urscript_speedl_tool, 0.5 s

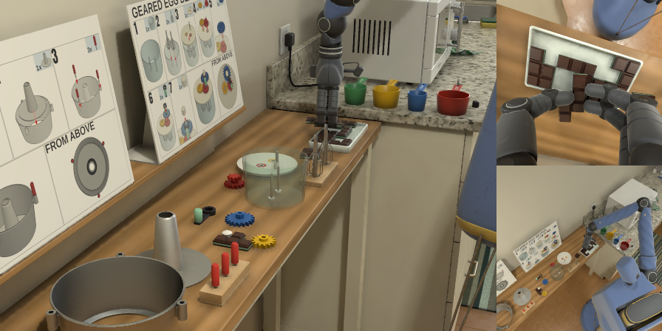R 209 594 1832, 0 100 1, -17 1 -99, 15, tips 0 -20 159, 15 18 160, -15 18 160. Base. Camera 638, 0 36 93, 100 0 0

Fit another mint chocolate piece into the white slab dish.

speedl(in_tool([0.074, 0.030, 0.001, 0.00, 0.00, -1.51]), a=5)
rq_move(254)
set_thumb([0.000, 0.000, 0.000])
set_index([0.000, 0.000, 0.000])
set_middle([0.000, 0.000, 0.000])
set_base([0.000, 0.000, 0.000])
